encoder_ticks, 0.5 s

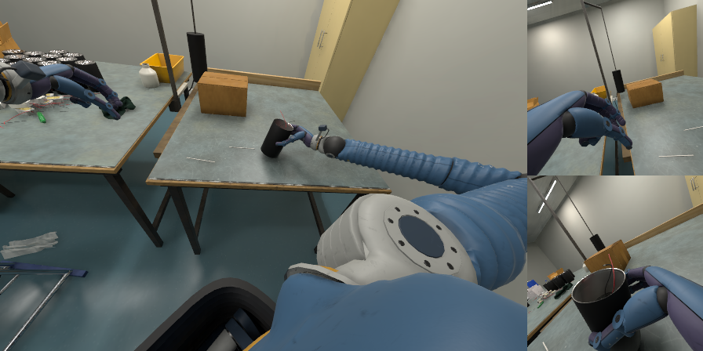R joints 103 123 -112 125 -136 -5 -68, 476 -629 100, 69 68 -25, 71 -70 4, 83, tips 15 -6 142, 23 92 142, 6 92 142, -11 90 137. L joints 73 21 -48 113 57 -63 52, 685 -157 262, -2 -64 -77, -81 46 -36, 22, tips 15 -23 144, 24 -60 142, 6 -60 142, -9 -32 71. Torso joints 224. Camera 119 -69 505, 41 -58 -70, -74 -66 12
3225,3449,770,3475,497,1994,1270,83,15,-6,142,23,92,142,6,92,142,-11,90,137,2884,2286,1502,3331,2694,1327,2641,22,15,-23,144,24,-60,142,6,-60,142,-9,-32,71,224

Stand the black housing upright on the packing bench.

3082,3428,897,3496,477,2086,1256,68,16,11,144,22,78,141,6,86,141,-10,89,137,2884,2286,1502,3331,2694,1327,2642,22,15,-23,145,23,-60,143,6,-60,142,-8,-32,71,224
